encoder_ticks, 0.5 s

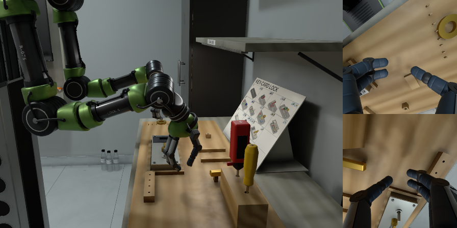R joints 12 1 109 24 -77 144, 515 -272 93, 0 0 -100, -91 -42 0, 28, tips 0 -23 145, 12 22 147, -12 22 146. L joints -6 -3 111 -33 -88 -126, 469 240 81, -4 -1 -100, 59 81 -3, 40, tips 0 28 129, 12 -29 132, -12 -29 132. Torso joints 719. Base. Camera 439 -1056 465, 5 96 -27, 100 -5 0
2188,2057,3289,2315,1170,3690,28,0,-23,145,12,22,147,-12,22,146,1982,2014,3316,1672,1046,619,40,0,28,129,12,-29,132,-12,-29,132,719,0,0,2048

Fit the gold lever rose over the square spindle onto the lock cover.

2188,2057,3289,2315,1170,3690,28,0,-23,146,12,23,147,-12,22,147,2135,2029,3268,1650,1067,674,46,0,32,130,12,-31,131,-12,-31,131,719,0,0,2048
